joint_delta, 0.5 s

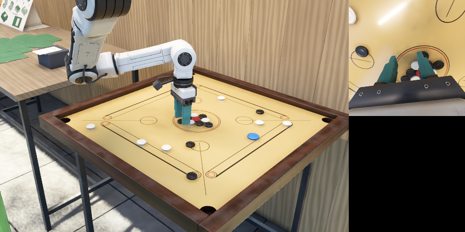R joints -85 46 104 120 -45 -101 -18, 632 35 44, 0 0 -100, 30 95 0, 46. Torso joints 432. Base. Camera -151 -767 626, 60 65 -46, 73 -68 0

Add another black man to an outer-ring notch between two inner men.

R591496592582531492090500 B500500500
